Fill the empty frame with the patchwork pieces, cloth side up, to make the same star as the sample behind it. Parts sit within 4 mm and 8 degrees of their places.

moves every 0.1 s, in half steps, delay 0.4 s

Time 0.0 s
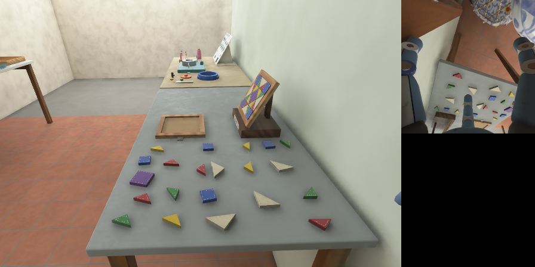C529 R581559289500600500401500511142t500418647i571541647m429541647e541463227

hold
R500494500
R500480500e500482500
R500464500e500464500
R500454500e500456500
R500450500e499458497
R500454500e498460499
R500462500e500460500
R500470500e503460504
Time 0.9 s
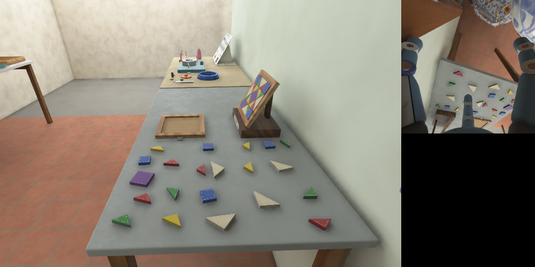C529 R581553289500600500401500511142t500418647i571541647m429541647e541460227

R500484500e504470505
hold
hold
hold
hold
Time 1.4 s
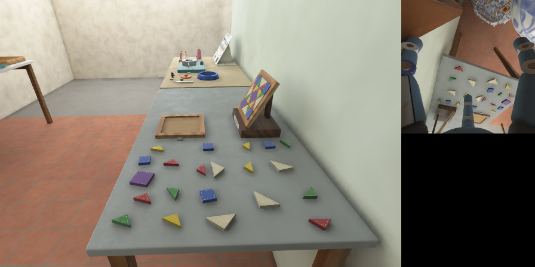C529 R581543289500600500401500511142t500418647i571541647m429541647e541448227

hold
B500502500
B501506500
B501511500
B501515500
B502520500
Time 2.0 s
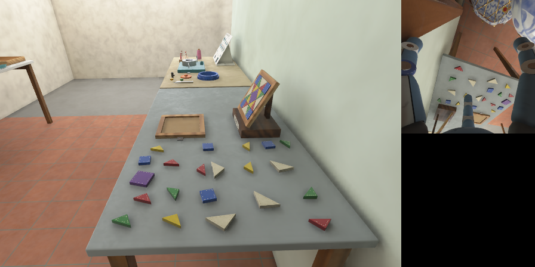C529 R581543289500600500401500511142t500418647i571541647m429541647e541447227

B503525500
B503529499
B503533499
B504536500
B504540500
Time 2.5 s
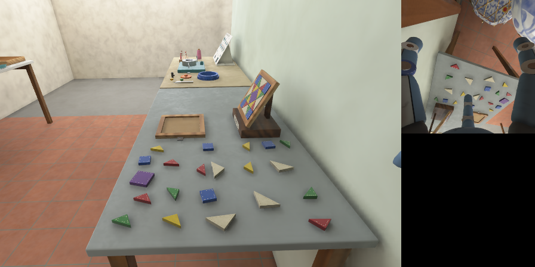C529 R574543291500600500401500511142t500418647i571541647m429541647e535447228

B504544500
B504547500
B505549499
B505551499
B505553500
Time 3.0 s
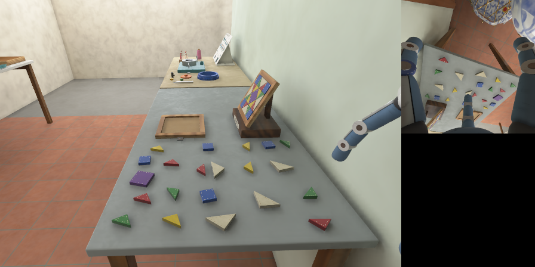C529 R554543295500600500401500512142t500418647i571541647m429541647e516447233

B506555500
B506556499
B506557499
B505557500
B505557500
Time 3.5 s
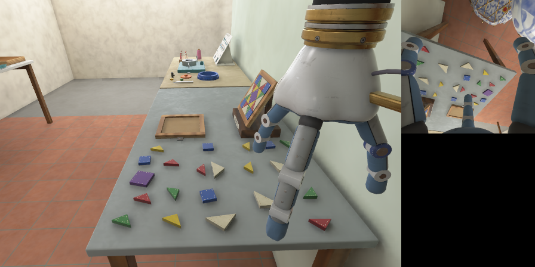C529 R526543301500600500401500512142t500418647i571541647m429541647e489447239

B506556499
B506556499
B505555500
B505553500
B505550499
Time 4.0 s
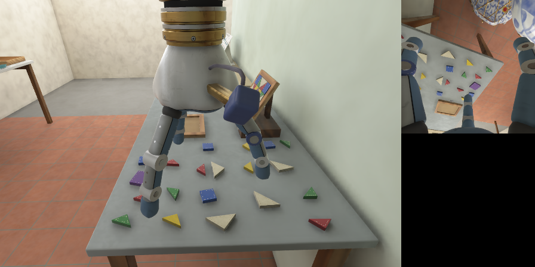C529 R496543308500600500401500512142t500418647i571541647m429541647e458447245

B505548499
B505546500
B504543500
B504539500
B504535499
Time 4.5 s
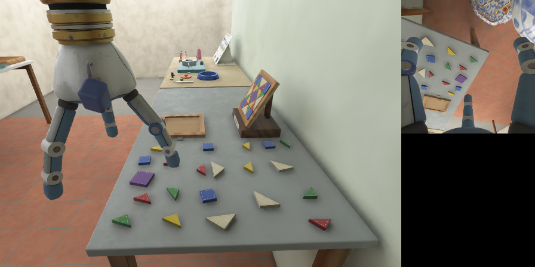C529 R467543315500600500401500512142t500418647i571541647m429541647e429447252

B503531499
B502527500
B502523500
B502519500
B502514500
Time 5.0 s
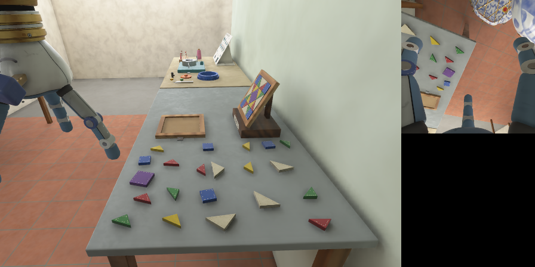C529 R446543320500600500401500512142t500418647i571541647m429541647e406447257

B501509500
B500504500
B501503498
B503506493
B506511485
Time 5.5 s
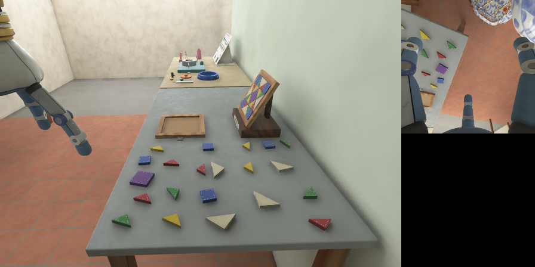C529 R435543322500600500401500512142t500418647i571541647m429541647e395447260

B509517478
B513522472
B516527466
B518532460
B520536454
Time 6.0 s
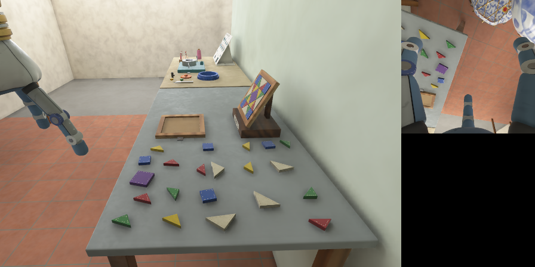C529 R434543323500600500401500515142t500418647i571541647m429541647e392447262

B523540449
B526544443
B529547439
B531550435
B533554431
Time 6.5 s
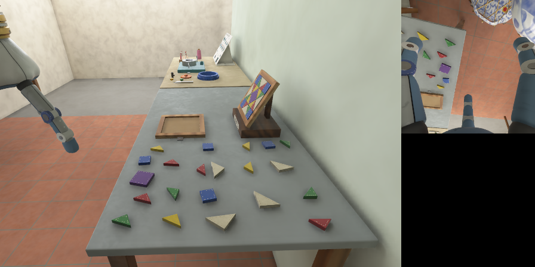C529 R430543328500600500405500530142t500418647i571541647m429541647e380447273

B534556428
B535558424
B536559423
B537560422
B538560421
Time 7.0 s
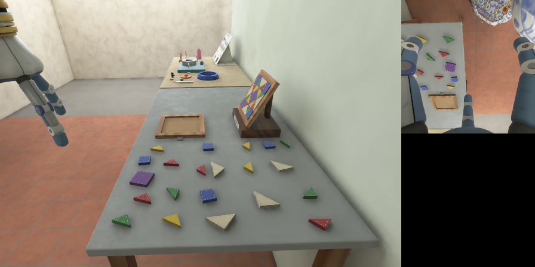C529 R425543338500600500415500553142t500418647i571541647m429541647e364447296

B538561420
B538561421
B538561421
B537559423
B535558425
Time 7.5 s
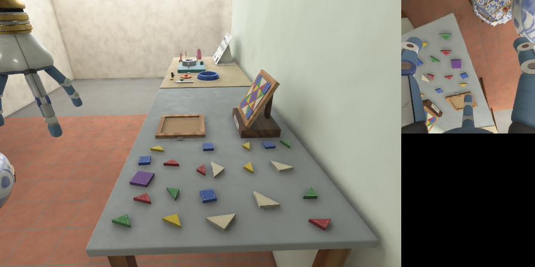C529 R423543351500600500435500576142t500418647i571541647m429541647e352447329

B534556428
B533554430
B531551433
B529548438
B526544443
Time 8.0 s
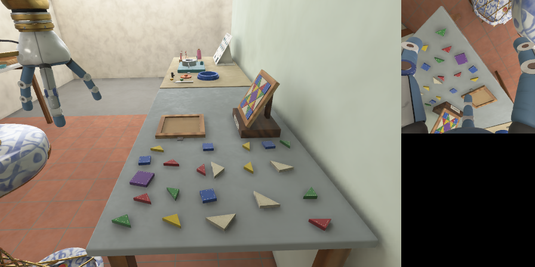C529 R425543364500600500460500592142t500418647i571541647m429541647e350447364

B524540448
B521536453
B518532459
B516528465
B513523471
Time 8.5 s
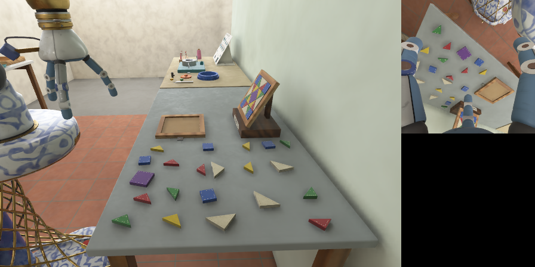C529 R429543373500600500483500599142t500418647i571541647m429541647e357447392

B510518477
B506513484
B503507492
hold
hold
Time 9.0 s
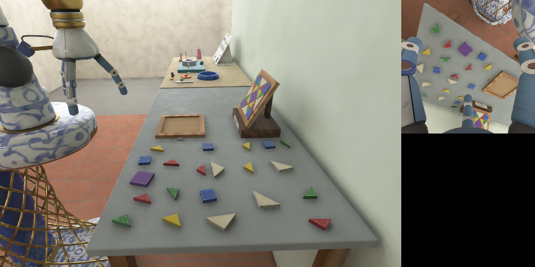C529 R433543378500600500497500600142t500418647i571541647m429541647e365447408

hold
hold
hold
hold
R500508496500502500500t500504500i496498500m504498500
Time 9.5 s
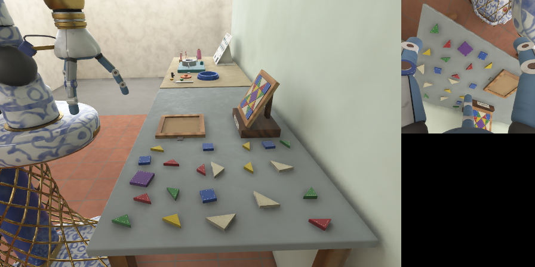C529 R433543379500600500499500600142t500418647i571541647m429541647e366447411

R498518490500504500500t500510500i492495500m508495500
R497528485500506500500t500512500i490494500m510494500
R500538479500506500500t500510500i491495500m509495500
R504548475500506500500t500507500i491495500m509495500
R510552476500508500500t500505500i491495500m509495500
R519554490498508499500t500505500i491495500m509495500
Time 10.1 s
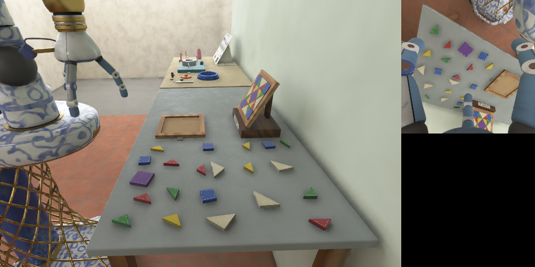C529 R433545378500600500500500600138t500423647i566538647m434538647e367447410

R525554504498508499500t500506500i491495500m509495500
R526554511500506500500t500507500i491495500m509495500
R526556516500506500500t500508500i491495500m509495500
R524556519499508497500t500508500i496498500m504498500
R521554520499508497500t500508500i496498500m504498500
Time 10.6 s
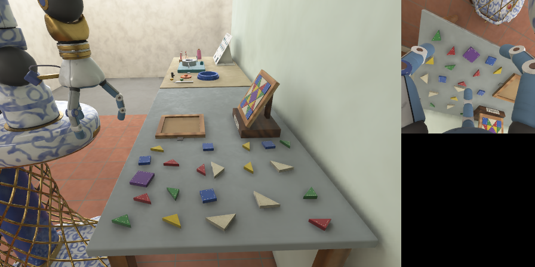C529 R435558373499600500507500600107t500436647i552530647m448530647e378448404

R521554520500506500500t500508500i497498500m503498500
R524554519500506500500t500498499i496498499m504498499
R524554519499506497500t500508499i484491497m516491497
R522554518499508497500t500501500i499499500m501499500
R522554518500508500500t500511499i493495499m507495499
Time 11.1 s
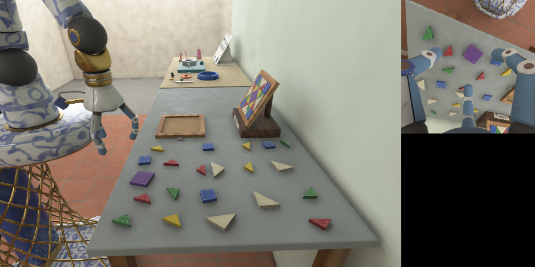C529 R442574377500600500514500599084t500448647i542525647m458525647e391451399

R522554518500506500500t500501500i507504501m493504501
R521546516501506498500
R519536512501508498500
R512526507t500498500
R507516504500502500500
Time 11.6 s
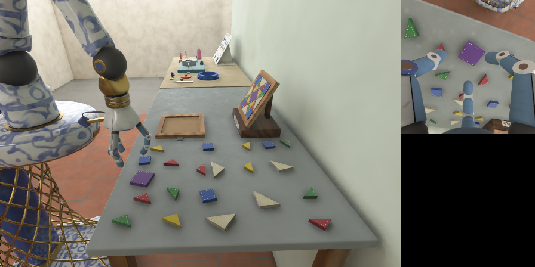C529 R448589383499600500521500598066t500455646i534519646m466519646e406458396

hold
hold
hold
R503532504
R503564506498500499500
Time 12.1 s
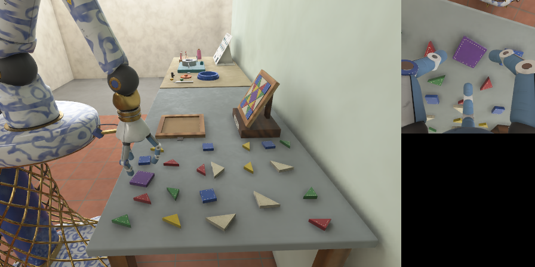C529 R453598386499600500525500597074t500455646i539523647m461523647e415464395

R503560504
R499538502
R497522501
R500516500
hold
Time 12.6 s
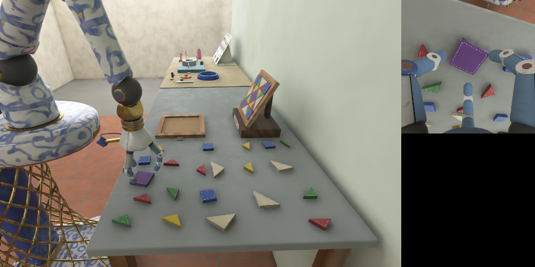C529 R453607386500600500525500597075t500454646i539523647m461523647e421469395

hold
hold
R500500500t500505500i495497500m505497500
Rt500511500i490494500m510494500
Rt500512500i490494500m510494500
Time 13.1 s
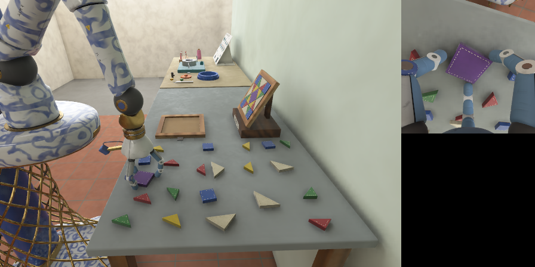C529 R453612386500600500525500597075t500454646i539523647m461523647e425473394

Rt500500499i498499499m502499499
Rt500501499i493497498m507497498
Rt500502499i492496498m508496498
R500496500i492497498m508497498
R500490500
R502482510500502500500t500503499
R507472524500506500500
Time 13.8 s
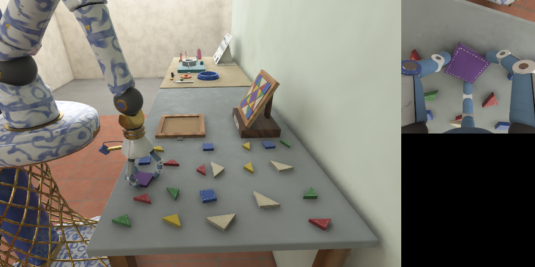C529 R453612386500600500525500597064t500460646i535519647m465519647e425473394

R512466545500510500500
R517464566500514500500
R522468582500514500500
R526474595502514501500
R528484601502516501500
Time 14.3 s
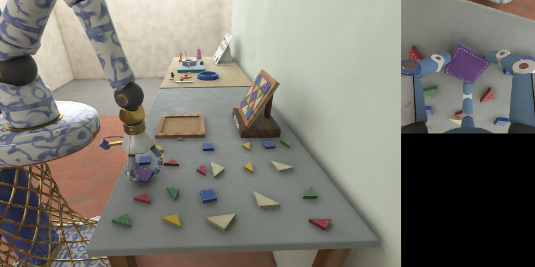C529 R454608389500600500527500596063t500461646i535519646m465519646e423471396

R530494602501514498500
R530500602501514498500
R528500601502514501500
R528500601502514501500e503518567
R528500601501514498500
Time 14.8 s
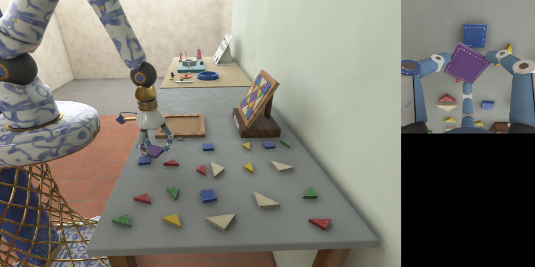C529 R460601412500600500540501591063t500461646i535519646m465519646e421467413

R528500601501514498500
R528498601500514500500
R528500601500514500500
R528502601501514498500i492498499m508498499
R526504593503514499500
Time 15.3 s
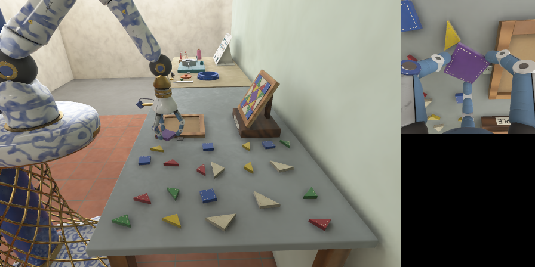C529 R467601440500600500553500585063t500461646i535519646m465519646e422471432

R521510579503514499500
R517514559501512498500
R511514535501510498500
R505508516
R502502505
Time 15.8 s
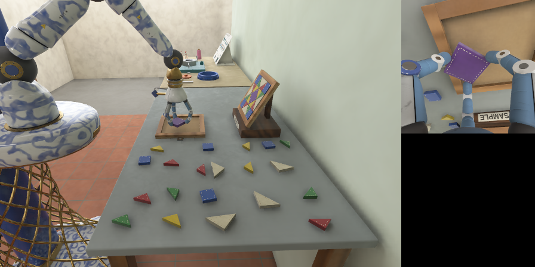C529 R475601468500600499564501577063t500461646i535519646m465519646e422480448

hold
R500500500m508498498
hold
R500504504
R499512511500498500500
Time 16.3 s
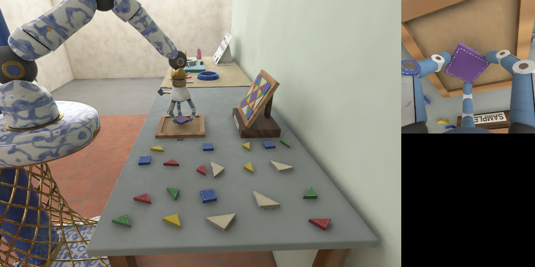C529 R477604477500600500569500572063t500461646i535519647m465519647e423486453

R499518511i492498498
R500520504
R498518499
R498516499
R500510500
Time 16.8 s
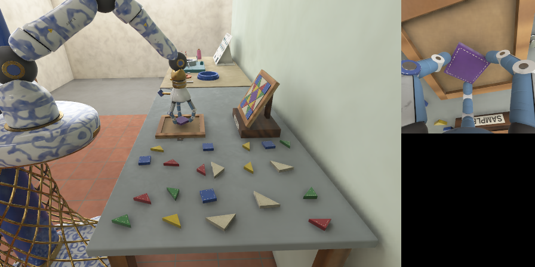C529 R477606479500600500569500573063t500461646i535519647m465519646e424487454

R500504500
hold
hold
hold
Rt500501500i496499499m504499499
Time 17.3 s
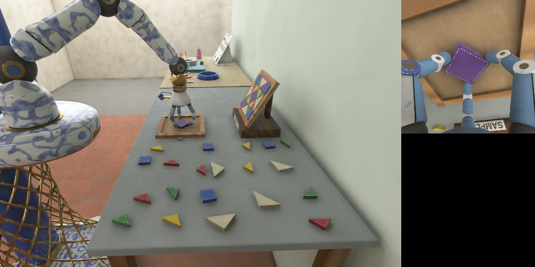C529 R477610479500600500569500573063t500461646i535519646m465519646e425490455

Rt500499500i499500500m501500500
Ri501500500m499500500
Rt500498500i501501500m499501500
Rt500498500i502501500m498501500
Rt500497500i502502500m498502500
Rt500497500i502502500m498502500
Rt500497500m498502500
hold
Rt500498501i501501500
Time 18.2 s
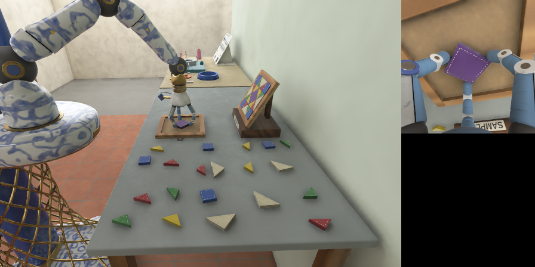C529 R477610479500600500569500573068t500459646i537520646m463520646e425490455

R500494500
R500486500
R504480493500506500500
R513474480500516500500
R522474462500522500500
R533476443500528500500
R542480429500532500500
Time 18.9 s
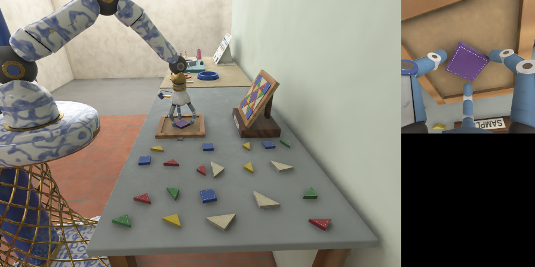C529 R477608479500600500569500572075t500454647i539522646m461522646e425489454

R548484421500532500500e519502472
R552488414500532500500e523506469
R550494413500532500500e528512465
R550498413500532500500e530518464
R550498413500532500500
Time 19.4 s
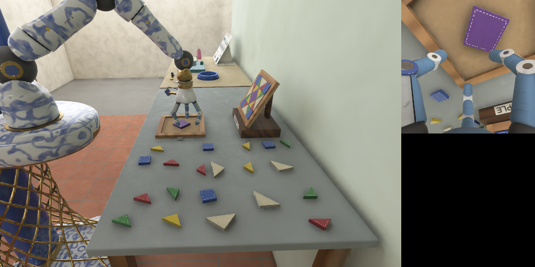C529 R486602465500600500585500553075t500454647i539522646m461522646e426486449

R547500421500532500500
R540500433500530500500
R529502450498526499500
R519506469498520499500
R510508485500512500500
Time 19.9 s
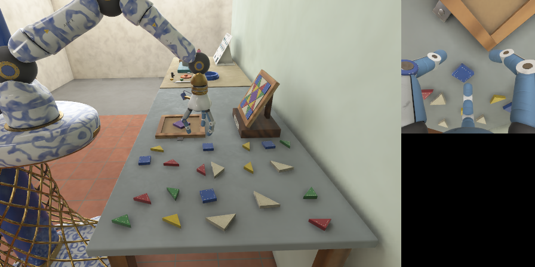C529 R500601441500600500597500524075t500454647i539522646m461522646e434489439

hold
R500500500
hold
hold
Rt500505500i496498500m504498500
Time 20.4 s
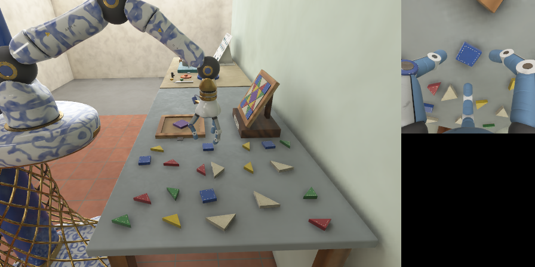C529 R506602432499600500600501506075t500454647i539522646m461522646e439494434

hold
Rt500505500i496498500m504498500
Rt500505500i496498500m504498500
Rt500505500i496498500m504498500
Rt500504500i496498500m504498500
hold
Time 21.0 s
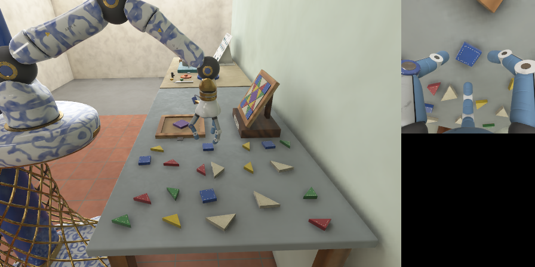C529 R506602432500600500600500506068t500459647i536521646m464521646e439494434

Rt500506498i493496498m507496498
Rt500501500i499500500m501500500
Ri500500501m500500501
Rt500497501i502501501m498501501
hold
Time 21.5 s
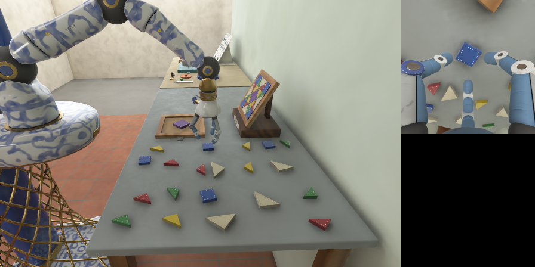C529 R506602432500600500600500506056t500464647i532518646m468518646e439494434

Rt500499500
R500510500
R500528500
R501538503500498500500
R501536503
R500530500
R498522499
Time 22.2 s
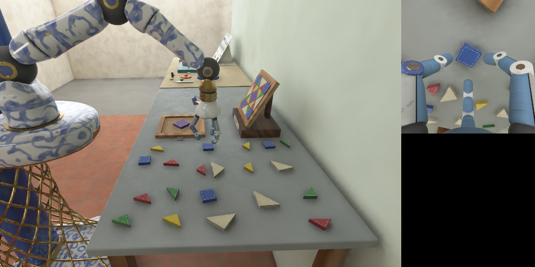C529 R506604432500600500600500506055t500464647i531518646m469518646e439495434

R498512499
R500504500
hold
hold
hold
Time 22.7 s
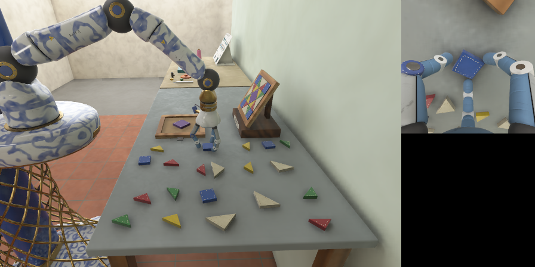C529 R506612432499600500600501507055t500464647i531518646m469518646e441500434

Rt500506500i495497500m505497500
Rt500511500i491495500m510495500
Rt500503499i497498499m504498499
Rt500503499i494497498m506496498
Rt500503498i493497497m506497497
Rt500506499i492496498m508496498
R500496500
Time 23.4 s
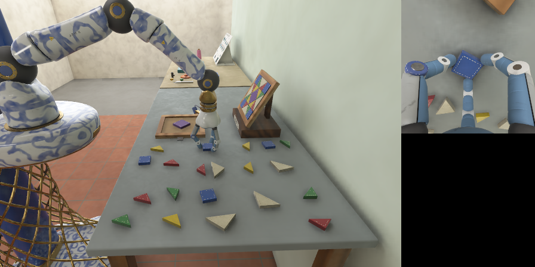C529 R506612432500600500600500507045t500471647i527515647m473515647e442501434

R500490500
R496482507i492496498
R489472521500502500500
R483464541
R477462560500502500500
R469468576500502500500
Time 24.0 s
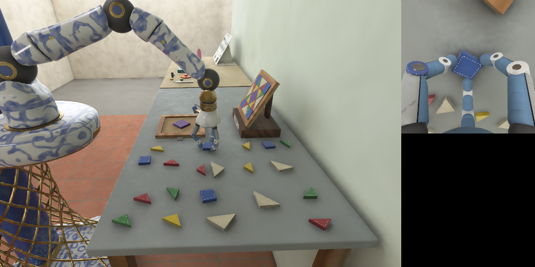C529 R506612432500600500600500507043t500471646i527515646m474514647e441500434

R463478587500502500500
R464490585500504500500
R471504573e476502546
R478512554
R486514535500502500500
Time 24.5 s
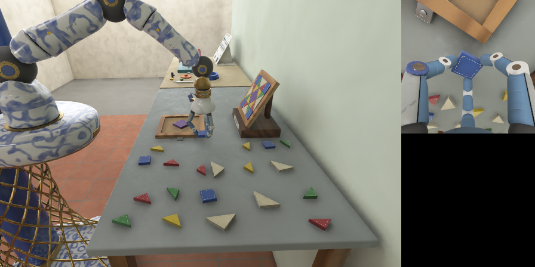C529 R501603445500600500600500505043t500471646i527515646m474514647e435492441

R493508517
R497504505m509497497
R498500499502500501500
hold
R500500500
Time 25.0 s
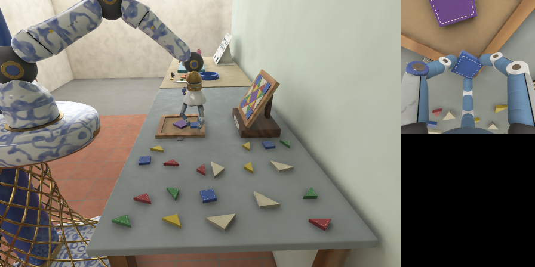C529 R493604462500600500600500503043t500471646i527515646m474514647e429492451

R499504502
R497512501
R496516498
R498514499
R500510500i491497498m508497498
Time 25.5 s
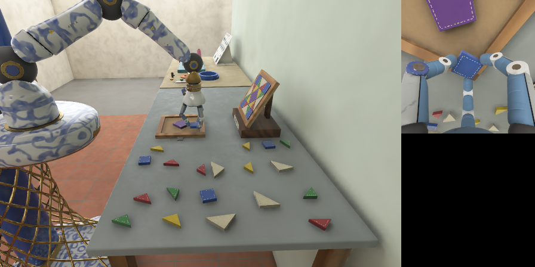C529 R493604463500600500600500502043t500472646i527514647m474515646e429492451

R501508498
R501504498
hold
hold
R500500500t500503499i493498498m506498498
